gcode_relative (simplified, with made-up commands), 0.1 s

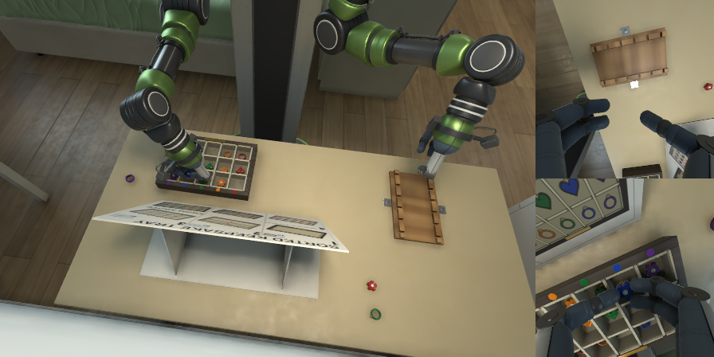R 353 -176 36, -4 -9 -100, -33 -94 10, 12, tips 0 -15 129, 12 15 131, -12 14 131. L 323 379 171, 0 0 -100, 95 -30 0, 36, tips 0 27 129, 12 -26 131, -12 -26 131. Base. Camera 716 54 730, -48 -3 -88, -11 99 3

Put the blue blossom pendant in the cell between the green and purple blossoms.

T1 G91 G1 X0.0 Y0.0 Z0.0 A0.0 B0.0 C0.0 S0.0
T2 G91 G1 X0.0 Y0.0 Z0.0 A0.0 B0.0 C0.0 S36.2
